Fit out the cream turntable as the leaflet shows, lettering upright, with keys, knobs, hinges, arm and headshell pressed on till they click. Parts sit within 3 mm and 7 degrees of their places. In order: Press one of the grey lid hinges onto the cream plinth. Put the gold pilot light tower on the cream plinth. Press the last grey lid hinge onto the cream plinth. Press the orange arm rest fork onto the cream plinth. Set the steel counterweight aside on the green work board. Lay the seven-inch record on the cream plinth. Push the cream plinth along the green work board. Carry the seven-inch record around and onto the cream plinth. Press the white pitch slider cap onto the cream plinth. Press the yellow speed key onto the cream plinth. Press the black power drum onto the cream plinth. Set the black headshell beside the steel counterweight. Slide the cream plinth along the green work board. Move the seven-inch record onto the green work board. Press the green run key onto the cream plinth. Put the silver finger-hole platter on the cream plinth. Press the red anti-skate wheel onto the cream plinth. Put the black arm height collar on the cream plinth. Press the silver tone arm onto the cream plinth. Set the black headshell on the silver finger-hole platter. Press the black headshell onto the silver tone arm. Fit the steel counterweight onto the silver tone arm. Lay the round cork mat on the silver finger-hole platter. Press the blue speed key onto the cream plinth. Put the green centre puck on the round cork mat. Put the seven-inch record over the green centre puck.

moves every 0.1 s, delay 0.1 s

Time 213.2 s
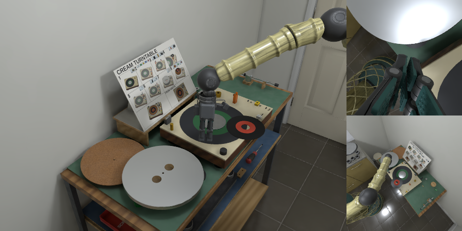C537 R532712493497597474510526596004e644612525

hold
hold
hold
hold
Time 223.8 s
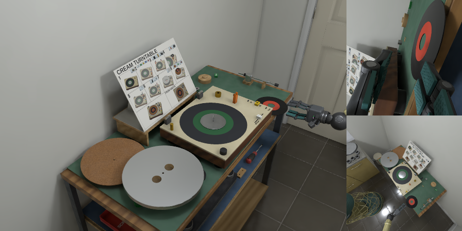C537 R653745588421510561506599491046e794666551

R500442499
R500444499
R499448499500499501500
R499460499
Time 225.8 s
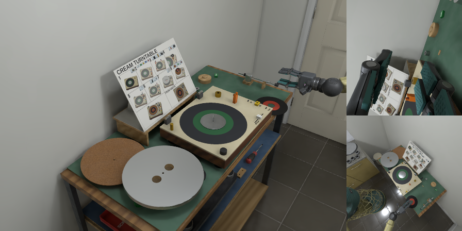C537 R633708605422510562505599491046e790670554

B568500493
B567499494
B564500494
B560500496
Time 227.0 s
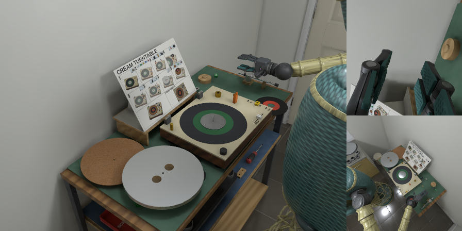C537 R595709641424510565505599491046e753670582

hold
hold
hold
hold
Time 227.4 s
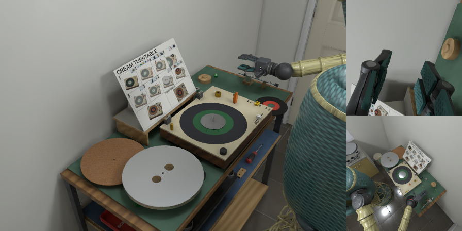C537 R595708641424510565505599491046e753670582

R498501502504498495500
R495503506509495489500
R493506511515491482500
R492507514520487476500
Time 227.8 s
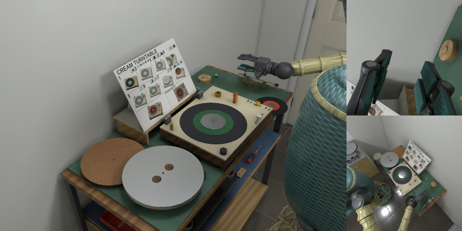C537 R594709643422513562516599500046e752669583

R491508515522483475500
R490507514523481477490
R490507515523480480500
R491507515524479483500
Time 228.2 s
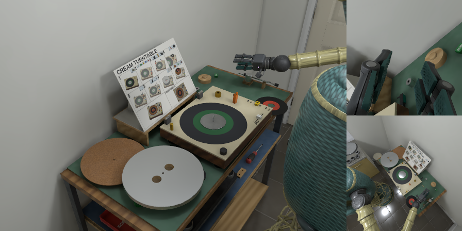C537 R591712648416523549542584534046e749665585

R492506513521482487500
R494505509516486492500
R495504507513489495500
R495502507513489495500
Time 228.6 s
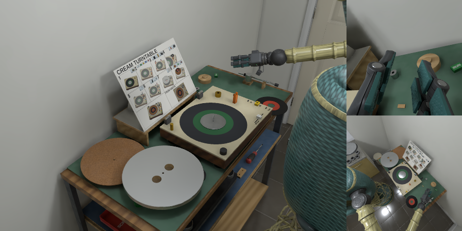C537 R588716654410528533544561567036e745664589

R494504508515488494500
R493506511517485494500e486498511
R492506513520482495500
R491507514524479495500
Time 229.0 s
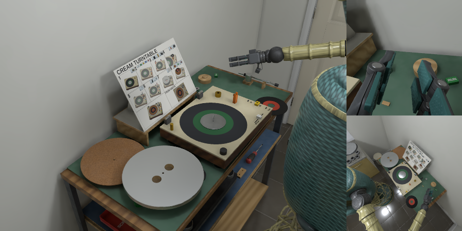C537 R585717658407530522533541585036e741665592

R490508515526477494500
R489509516527476492500
R489509516527476492500
R490508516526475491500
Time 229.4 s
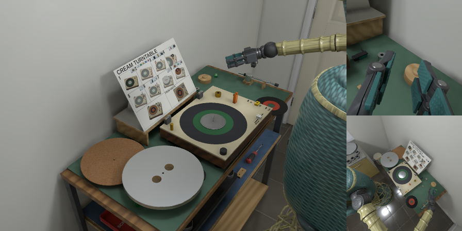C537 R582721665406534501503504600036e729661600

R490508516526475489500
R489509515526473485500
R489509514527471480500e449483519
R488508514527470474500
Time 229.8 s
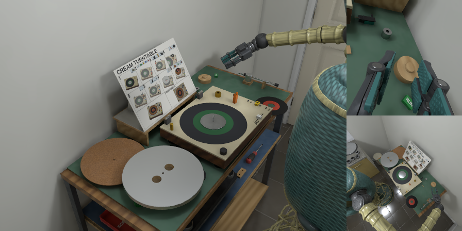C537 R578726674420556480456467584036e706653610

R489509514528471469500
R489507514527473467500
R489507514525476465500
R489507512521480467500
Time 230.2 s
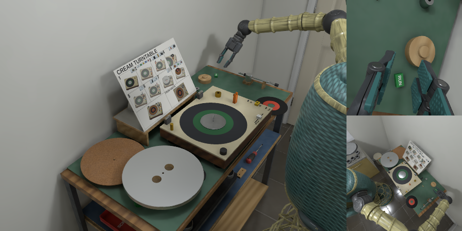C537 R575731682456588481418469547036e686642615

R490508511517484472500e437488501
R492516509512490481500e455504501
R495525508506496490500
R499531507503499496500
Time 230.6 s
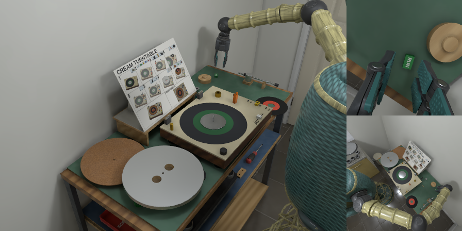C537 R572734687496600498402497520036e660633615

R502533506501500499500
R505526506
hold
hold
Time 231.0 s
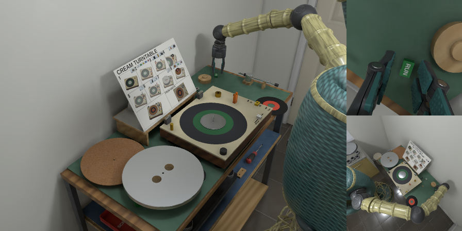C537 R570745689501600500402501519036e653639616

hold
R489495497501498500500
R482495500501496500500
R486496500
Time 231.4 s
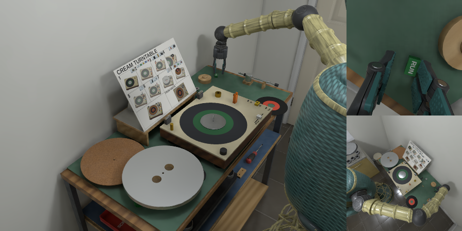C537 R570746691500600500401500517036e650639616

hold
R500499498
hold
hold
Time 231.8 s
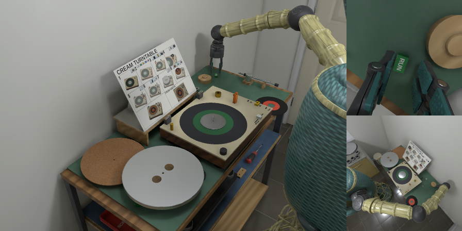C537 R567745690500600501401500516036e649640616

hold
R504504504500500500500
R501501501
R500499500
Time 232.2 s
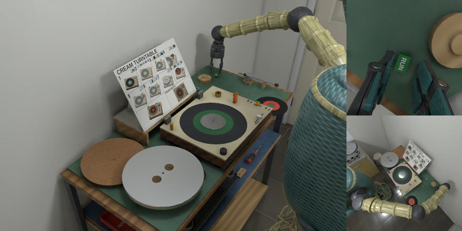C537 R568746692500600500401500516036e649641616

R500499500
R500500500
hold
hold
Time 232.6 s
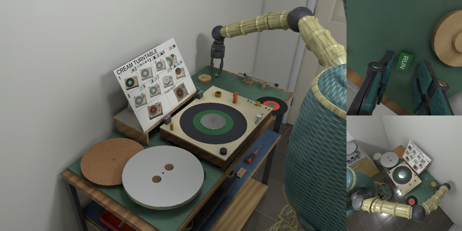C537 R568747692500600501401500516036e649641616

hold
R502503501
R500508500
R499514498500501500500
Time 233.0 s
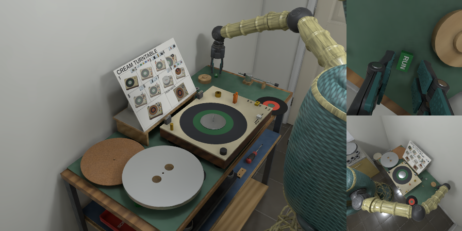C537 R568747693500600500401500516036e649642616

R499516498500502500500
R500515499500502500500e498511501
R501510500
hold
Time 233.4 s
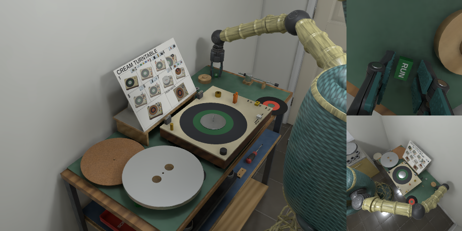C537 R568754692500600500402500518036e647646616

hold
hold
hold
hold
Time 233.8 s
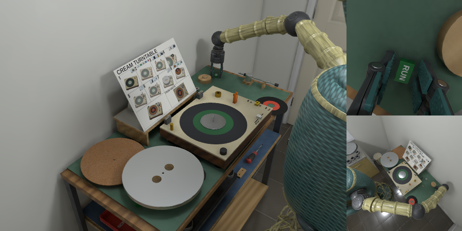C537 R568755692500600500402500518036e647647616

R499499499
R498497497
R497496496
R498496496
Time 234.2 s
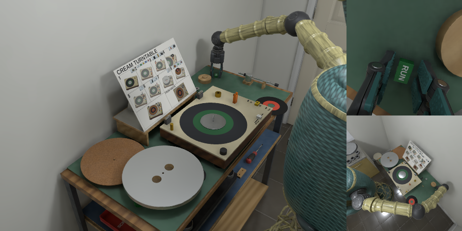C537 R568755692500600500402500518036e647646616

R498497497
R499498498
hold
hold
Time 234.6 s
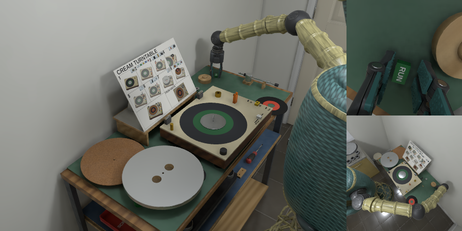C537 R567754691500600500402500518036e647645616

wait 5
R500499499500500500464
hold
hold
hold
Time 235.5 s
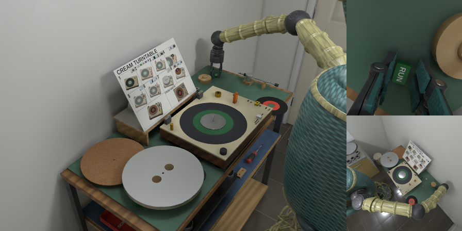C537 R567754691500600500402500518022e647645616

hold
hold
R502497494500501500500
R506494484500502500500
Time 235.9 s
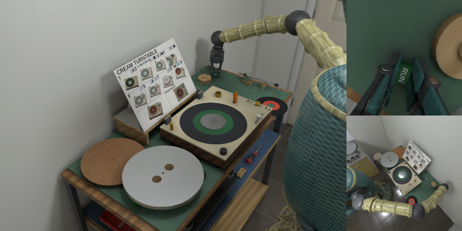C537 R568754691500600500402500518019e647645616

R511490471500503500500
R516486458500505500500e538476499
R520483450500506500500e544474497
R521483447499506500500e545477495
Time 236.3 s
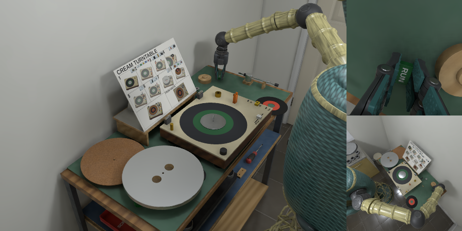C537 R573749677500600501403499524019e658637616

R521484446499507499500e542481494
R521484446499507499500
R521483446499506499500
R521482446499507499500
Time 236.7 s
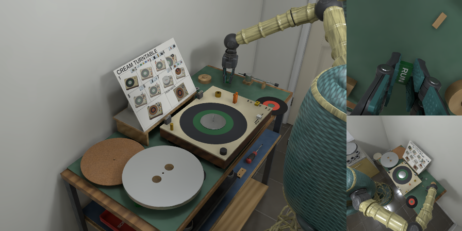C537 R581743654499600501406499533019e677628613

R522483446499507499500e539494491
R522484446499507500500e540499491
R522484446498507500500e537502491
R521484446498506499500e535503491
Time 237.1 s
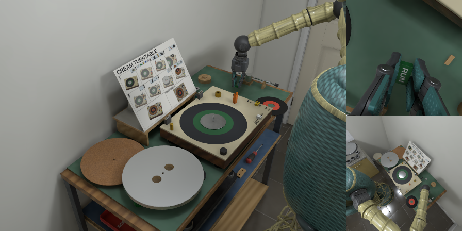C537 R592735628499600501410499544019e699625608

R521485446499506499500e533508491
R522485446500507499500e534510490
R523486446499507499500e534513490
R524488446499507499500e532519491
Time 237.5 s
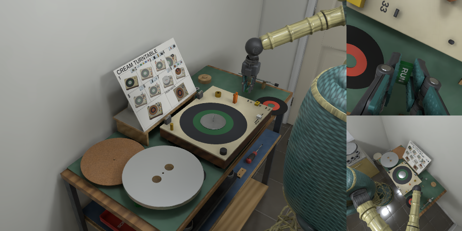C537 R599729608499600501414499551019e711628604

R524489446499506499500e530523491
R524490446499506499500e529527491
R523493450499506499500e525538493
R520497458499506499500e520543495
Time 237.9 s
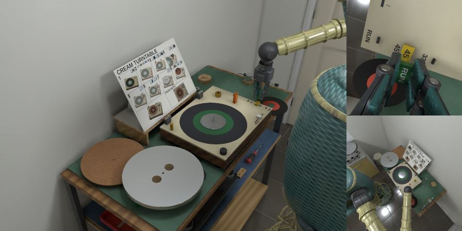C537 R609724585499600501419499559019e725638600

R514505471499504499500e512535497
R507515486e502516499
R502516496e498503500
Re498500500
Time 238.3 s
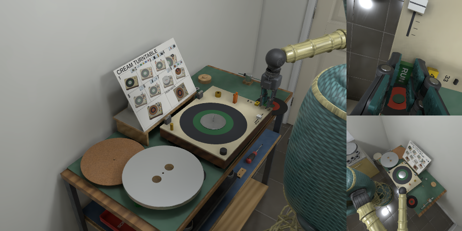C537 R614728574500600500422500562019e731652599

hold
hold
hold
hold
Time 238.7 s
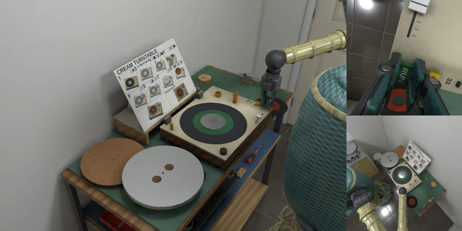C537 R614729574500600500422500563019e731652599

hold
hold
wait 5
R500500500501500499500
hold
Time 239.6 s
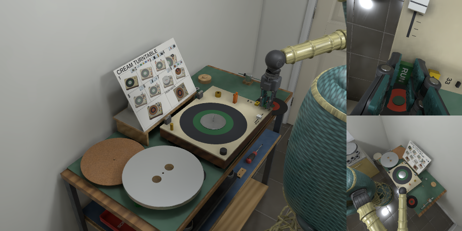C537 R614729574500600500422500563019e731652599

R500502500
R500504499
R500506499
R500508500
